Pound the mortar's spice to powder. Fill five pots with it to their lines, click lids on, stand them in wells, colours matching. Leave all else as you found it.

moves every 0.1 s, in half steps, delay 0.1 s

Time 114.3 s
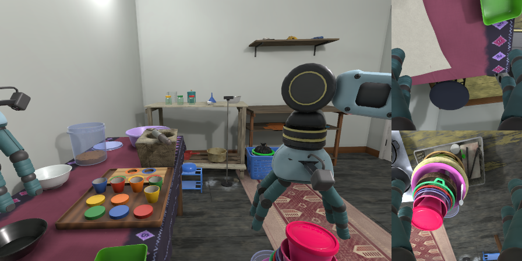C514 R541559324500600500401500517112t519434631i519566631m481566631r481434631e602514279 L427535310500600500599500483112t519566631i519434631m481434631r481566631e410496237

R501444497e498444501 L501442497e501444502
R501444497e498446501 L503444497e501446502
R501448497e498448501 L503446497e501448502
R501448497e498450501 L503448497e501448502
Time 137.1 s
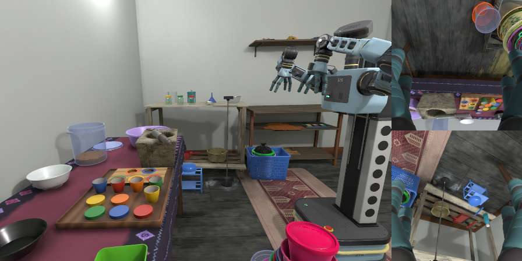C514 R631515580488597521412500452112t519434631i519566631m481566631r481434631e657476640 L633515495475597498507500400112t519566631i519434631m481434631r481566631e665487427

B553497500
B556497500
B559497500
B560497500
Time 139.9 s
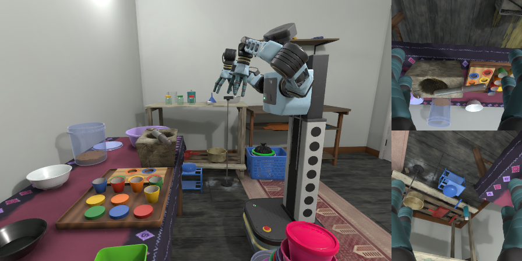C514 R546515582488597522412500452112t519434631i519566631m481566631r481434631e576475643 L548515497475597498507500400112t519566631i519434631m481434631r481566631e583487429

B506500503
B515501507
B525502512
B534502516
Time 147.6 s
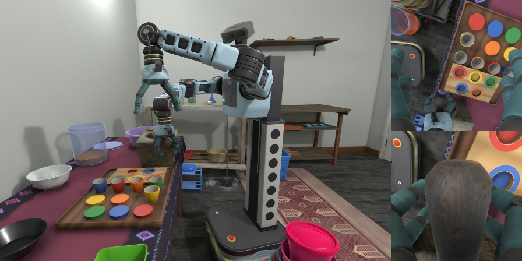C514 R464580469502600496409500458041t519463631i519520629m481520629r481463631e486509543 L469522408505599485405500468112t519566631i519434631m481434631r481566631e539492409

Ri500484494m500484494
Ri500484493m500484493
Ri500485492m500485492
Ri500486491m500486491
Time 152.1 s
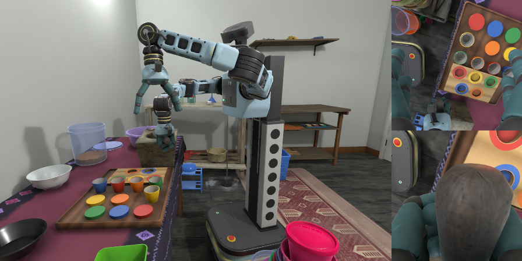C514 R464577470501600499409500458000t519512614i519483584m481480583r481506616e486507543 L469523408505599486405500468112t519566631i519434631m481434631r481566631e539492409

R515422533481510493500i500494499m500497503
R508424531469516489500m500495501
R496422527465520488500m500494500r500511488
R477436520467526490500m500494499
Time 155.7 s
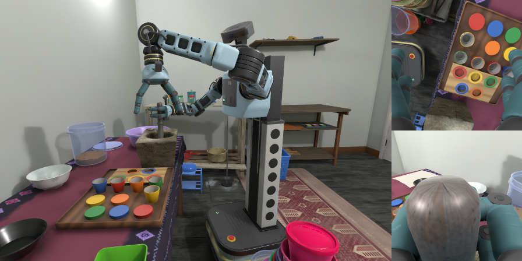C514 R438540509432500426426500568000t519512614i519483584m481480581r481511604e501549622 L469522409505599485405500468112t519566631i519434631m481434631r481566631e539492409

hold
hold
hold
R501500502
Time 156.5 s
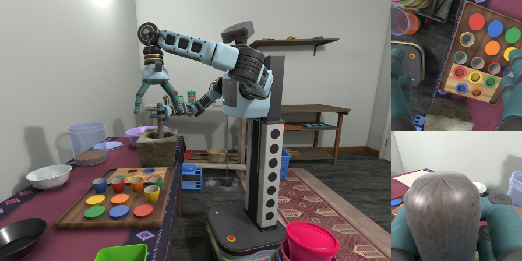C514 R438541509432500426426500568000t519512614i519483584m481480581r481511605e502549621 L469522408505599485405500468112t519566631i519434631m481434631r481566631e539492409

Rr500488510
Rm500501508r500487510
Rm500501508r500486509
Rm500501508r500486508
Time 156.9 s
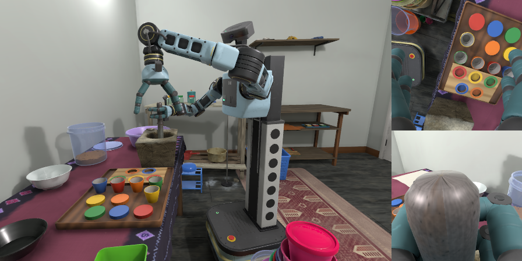C514 R438541509432500426426500568000t519512614i519483584m481481586r481497618e501549621 L469522408505599485405500468112t519566631i519434631m481434631r481566631e539492409

Rm500501507r500485507
Rm500500507r500486506
Rm500500506r500489505
Rm500500506r500492504
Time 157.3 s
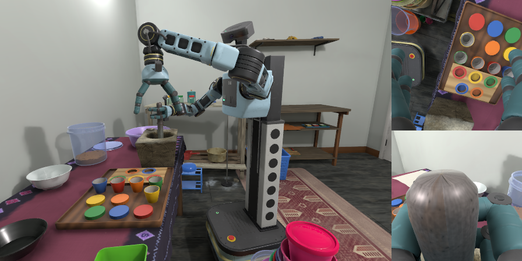C514 R438541509432500426426500568000t519512614i519483584m481481594r481481626e501549621 L469522408505599485405500468112t519566631i519434631m481434631r481566631e539492409

Rm500501506r500493503
Rm500501506r500494503
Rm500501505r500494503
Rr500495503
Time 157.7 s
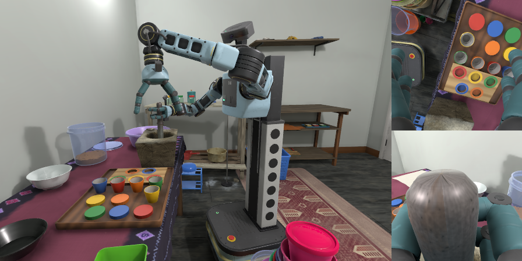C514 R438541509432500426426500568000t519512614i519483584m481482600r481474629e501549621 L469522408505599485405500468112t519566631i519434631m481434631r481566631e539492409

R503508501
R503526501r500498501e520526491
R503542501e535542485
R503554501e544550481
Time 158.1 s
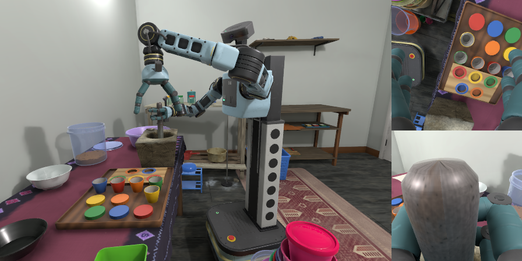C514 R438544509432500426426500568000t519512614i519483584m481482602r481471631e504552620 L469522408505599485405500468112t519566631i519434631m481434631r481566631e539492409

R503556501e548550478
R501558504e549550476
R501550504e543542478
hold
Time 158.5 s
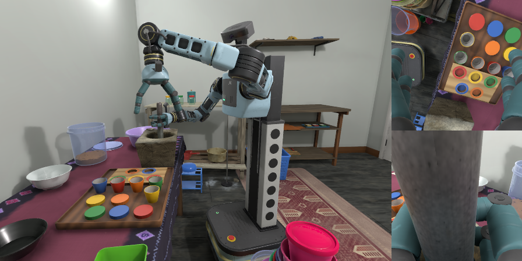C514 R438553509433501426426500567000t519512614i519483584m481482602r481471631e512560617 L469522408505599485405500468112t519566631i519434631m481434631r481566631e539492409

R501516502
hold
hold
hold
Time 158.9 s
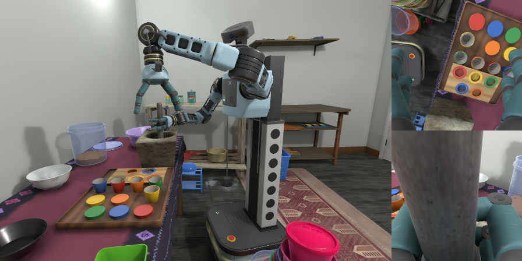C514 R438555509432501426426500568000t519512614i519483584m481482602r481471631e513562616 L469522408505599485405500468112t519566631i519434631m481434631r481566631e539492409

Rm500498493
Rm500496491
Rm500496491
Rm500498492
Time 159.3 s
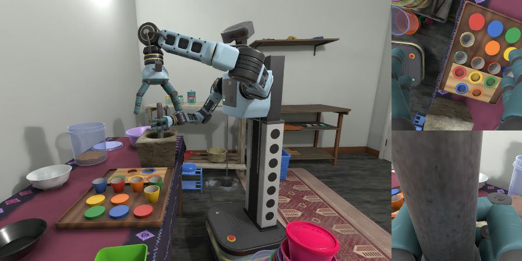C514 R438555509432501426426500568000t519512614i519483584m481479595r481471631e513562616 L469522408505599485405500468112t519566631i519434631m481434631r481566631e539492409

Rm500499493
Rm500500494
Rm500500494
hold
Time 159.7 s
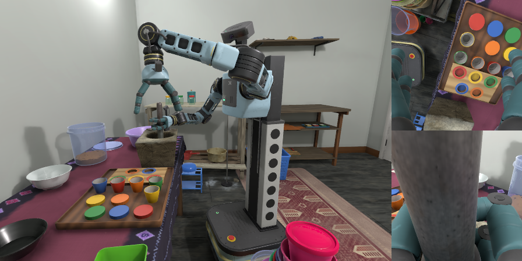C514 R438555509432501426426500568000t519512614i519483584m481479588r481471631e513562616 L469522408505599485405500468112t519566631i519434631m481434631r481566631e539492409

Rm500500497
hold
Rm500500497
Rm500500497
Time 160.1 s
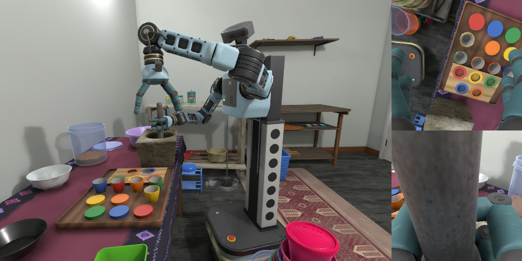C514 R438555509432501426426500568000t519512614i519483584m481479585r481471631e513562616 L469522408505599485405500468112t519566631i519434631m481434631r481566631e539492409

Rm500500496
Rm500500496
Rr500510501
Rm500500498r500517496
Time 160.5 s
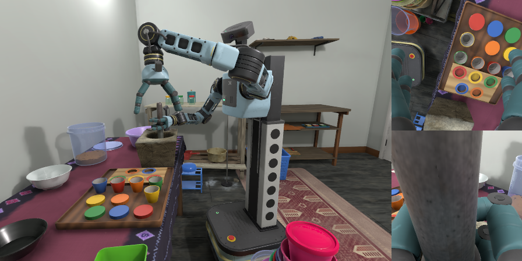C514 R438555509432500426426500568000t519512614i519483584m481479583r481472631e513562616 L469522408505599485405500468112t519566631i519434631m481434631r481566631e539492409

Rm500499499r500517496
Rm500499500r500517495
Rm500499501r500516493
Rm500499501r500516493
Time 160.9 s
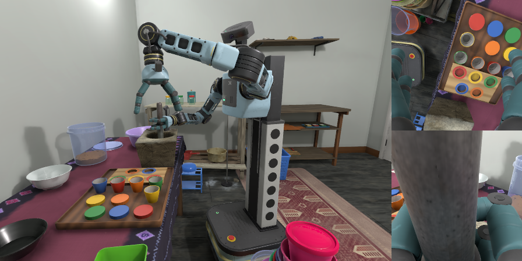C514 R438555509432500426426500568000t519512614i519483584m481479584r481491627e513562616 L469522408505599485405500468112t519566631i519434631m481434631r481566631e539492409

Rr500515492
Rr500514491
Rr500514490
Rr500513490
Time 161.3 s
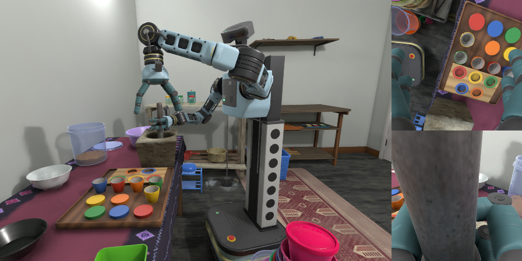C514 R438555509432501426426500568000t519512614i519483584m481479584r481503620e513562616 L469522408505599485405500468112t519566631i519434631m481434631r481566631e539492409

Rr500513489
Rm500498502r500512489
Rm500497503r500512489
Rm500496502r500512489
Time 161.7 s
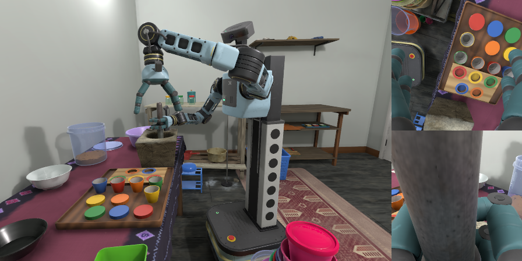C514 R438555509432500426426500568000t519512614i519483584m481480583r481507614e513562616 L469522408505599485405500468112t519566631i519434631m481434631r481566631e539492409

Rm500495501r500511489
R503492501m500494500r500511488 L498498528
R503482501m500494499 L495498563e487486511
R505472503502500499500m500494499r500511488 L492498599498498501500e478480517
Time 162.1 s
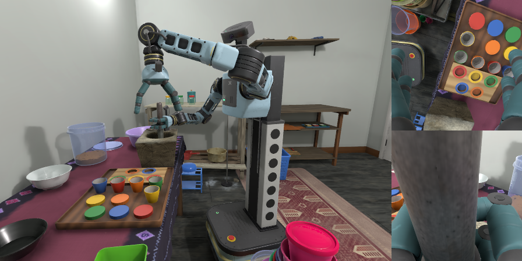C514 R438555509432500426426500568000t519512614i519483584m481479583r481508611e513562616 L469522412505599485405500468112t519566631i519434631m481434631r481566631e538491409

R505464503m500494499r500510488 L491498621e473468526
R508458504503500497500 L489498630497498499500e463464535
R509450501r500510488 L490498633e457462543
R509442503505500496500r500510488 L490498633498498501500e453458551
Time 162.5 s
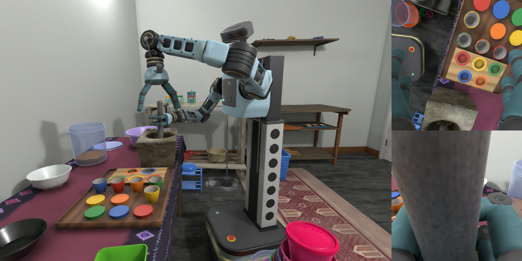C514 R438549509432500427427500568000t519512614i519483584m481479582r481509609e510559618 L466522432506598483406500467112t519566631i519434631m481434631r481566631e533486414

R508444506506500494500 L490498633e451464556
R507446510m500495500r500510488 L490498633500498500500e446472560
R507452515506498494500m500495501 L489500634499498498500e442480567
R506454517 L489500634499498498500e439486572
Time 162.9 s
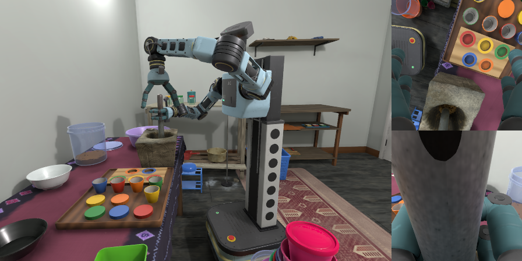C514 R439541510432502426426500568000t519512614i519483584m481479582r481509608e506554621 L464522453506598482406500466112t519566631i519434631m481434631r481566631e525480424

R505456522m500496502r500509488 L489500634e443488577
R505458523505500496500 L490500633498498501500e443490585
R505462523 L490500633498498501500e447492591
R505466523m500497503r500509488 L490500627e450496594
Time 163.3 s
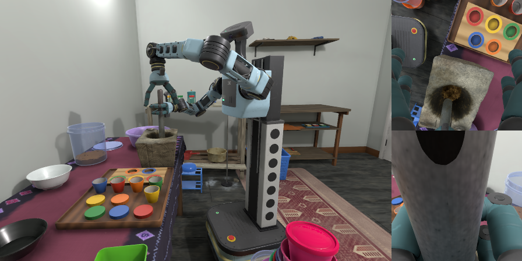C514 R439535514432503426426500568000t519512614i519483584m481479582r481509607e504548625 L461523475507598480406500465112t519566631i519434631m481434631r481566631e516478437

R505470522m500497504 L492500620500498500500e457498594
R505476515m500498504 L495500590
Rm500498505r500509488
L502498518
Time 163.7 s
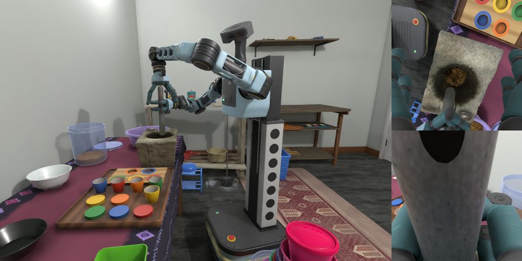C514 R439532517432503426426500568000t519512614i519483584m481479581r481509606e504545628 L459523492508598480407500464112t519566631i519434631m481434631r481566631e510478450

Rm500498505
hold
R504496501504500494500m500499506
R504496501506500494500
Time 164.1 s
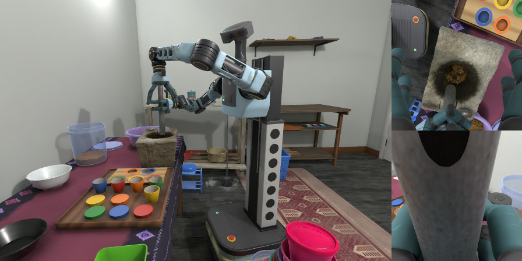C514 R439532517432503426426500568000t519512614i519483584m481479581r481509606e504545628 L459523492508598480407500464112t519566631i519434631m481434631r481566631e510478450

hold
R504494499506500494500r500509488
hold
hold
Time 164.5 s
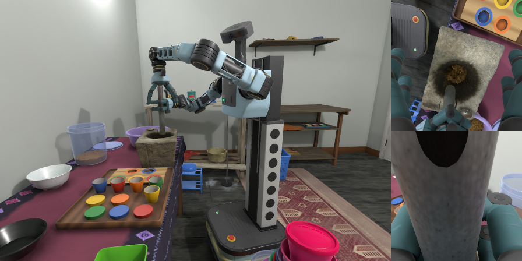C514 R439532517432504426426500568000t519512614i519483584m481480581r481510606e503544628 L459523492508598480407500464112t519566631i519434631m481434631r481566631e510478450

hold
Rm500498505
hold
R506494498 L507498496
R508494498 L508498493
Rm500498504
hold
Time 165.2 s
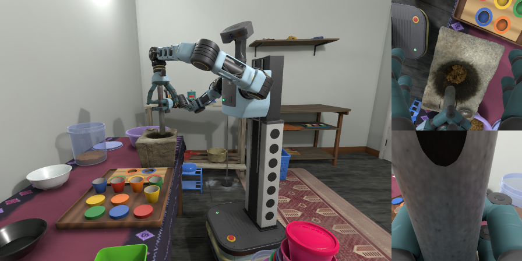C514 R439532517433505426426500568000t519512614i519483584m481480581r481510606e503544628 L459523492507598480407500464112t519566631i519434631m481434631r481566631e510478449

R506496498
Rm500497504
Rr500509488
R504498499m500497503
R496586501
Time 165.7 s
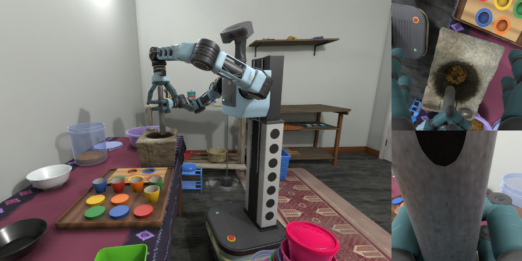C514 R439532517433505426426500568000t519512614i519483584m481480581r481510606e503544628 L459523492508598480407500464112t519566631i519434631m481434631r481566631e510478449

R486710502
R484694503e583600458
R482516497e493504492
R483380493m500496503e430442510
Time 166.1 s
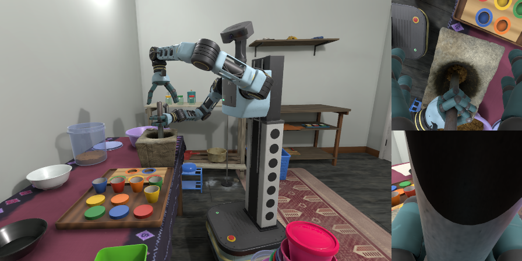C514 R436554517433504426426501567000t519512614i519483584m481479582r481510607e513557622 L460522492507598480407500464112t519566631i519434631m481434631r481566631e510478449

R480452490r500509488e458480495
R479604486r500509488e528552455
R483632480m500496502e538564450
R487460473e457480484
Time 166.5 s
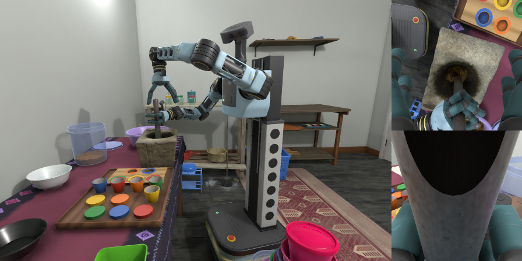C514 R432556515433505426426500567000t519512614i519483584m481479582r481510606e512560618 L460522492507598480407500464112t519566631i519434631m481434631r481566631e510478449

R495378466e416438502
R495498459i500494499e478506469
R506596460e526548450
R517494463i500495501m500497503e482504476
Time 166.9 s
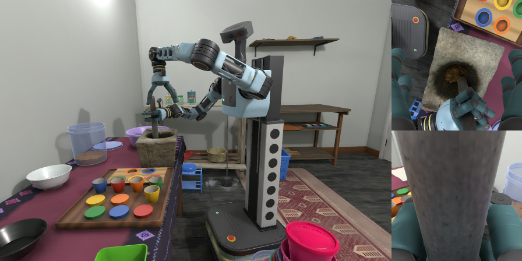C514 R430554509433506426426500568000t519512614i519483584m481479581r481510606e508560614 L460523492508598480407500464112t519566631i519434631m481434631r481566631e510478449

R529396467i500494500r500509488e445460499
R532502469i500494499m500498504e505512482
R538598475e555550470
R542496487i500495501e504506499
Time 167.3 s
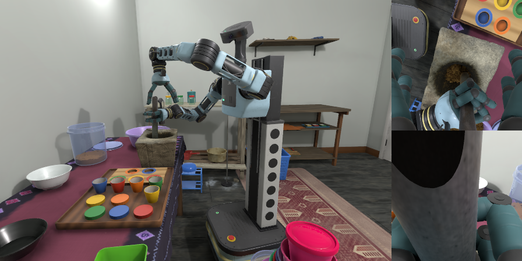C514 R434554504433506426426500568000t519512614i519483584m481480581r481510605e508562610 L460523492508598480407500464112t519566631i519434631m481434631r481566631e510478449

R547404497499500503500r500509488e461460523
R543504503497500503500i500496501e521506514
R545598511e573538504
R538490521e511490528
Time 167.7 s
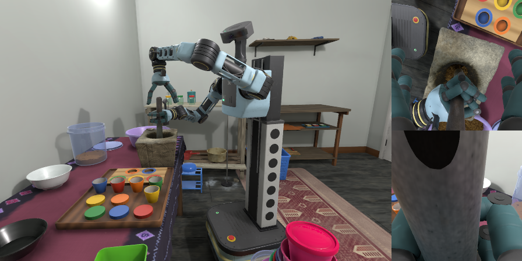C514 R440553504432503427426500568000t519512614i519483584m481480581r481510605e512563612 L459523492508598480407500464112t519566631i519434631m481434631r481566631e510478449

R534398529e457444550
R521494533m500497503r500509488e512486538
R520608536e573526517
R510518537m500496502e514484537
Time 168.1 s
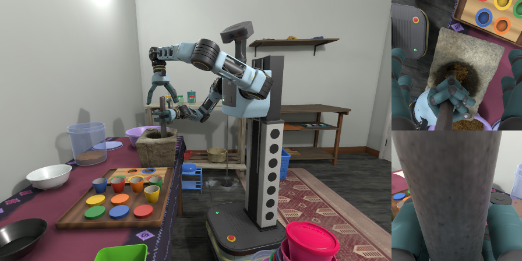C514 R444553509432503427427500568000t519512614i519483584m481480581r481511605e515562617 L459523492508598481407500464112t519566631i519434631m481434631r481566631e510478449

R502388537e438420556
R487468538e477458541
R484606535m500495501e552522500
R481564525e518502511
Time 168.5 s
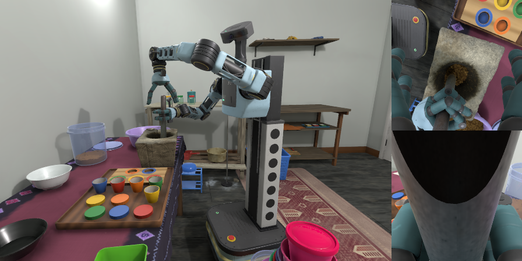C514 R442552515432503427427501568000t519512614i519483584m481480581r481510605e516559622 L459523492508598480407500464112t519566631i519434631m481434631r481566631e510478449

R480394515e425420535
R471426514m500495501r500509488e430436531
R465576509m500495501r500509488
R470598499r500509488
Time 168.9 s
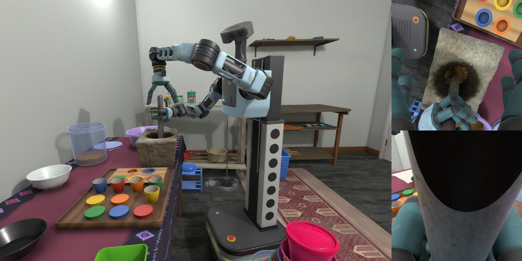C514 R436549517432503427427501568000t519512614i519483584m481479581r481510606e511555624 L459523492508598480407500464112t519566631i519434631m481434631r481566631e510478449

R477446486m500496502
R483376480i500494500m500496502r500509488e420438505
R479472475i500494499m500497503
R486634475
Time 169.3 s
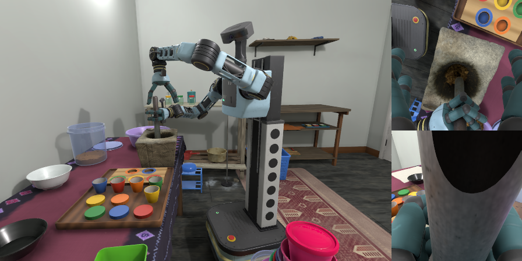C514 R431544514432503427427500568000t519512614i519483584m481479581r481509606e506554621 L459523492508598480407500464112t519566631i519434631m481434631r481566631e510478449

R493600473i500495501m500497504
R502414468m500498505e443464487
R511400461i500494499r500509488e436458496
R511548456m500499506e513532456
